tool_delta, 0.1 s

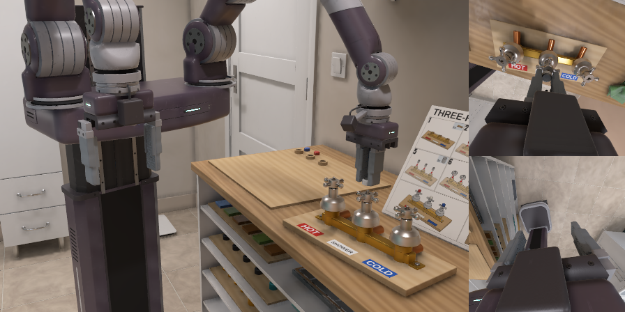R -175 232 707, 0 100 0, -77 0 -64, 94. L 278 330 938, 0 100 1, 55 1 -84, 21. Base. Camera 491, 0 29 96, 100 1 0

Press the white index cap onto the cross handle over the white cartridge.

R500500500 L499502500500500500479 B500500500
